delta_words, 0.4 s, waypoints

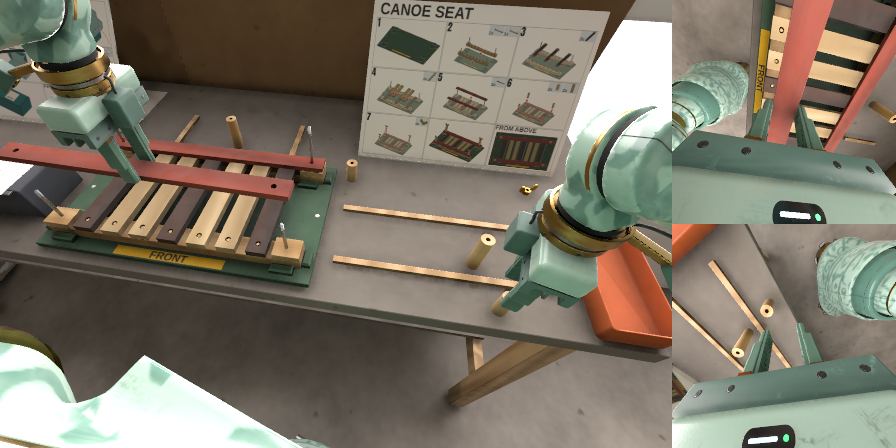R 227 364 183, -1 100 0, -43 0 -90, 35. L -288 307 348, -1 100 -1, 18 1 98, 31. Base. Head 25 52. Camera 1294, 0 79 62, 100 0 0

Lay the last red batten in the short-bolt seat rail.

R right 35 down 25 away 11 L right 6 down 35 near 23 tipaway 0 close 10 B500500500
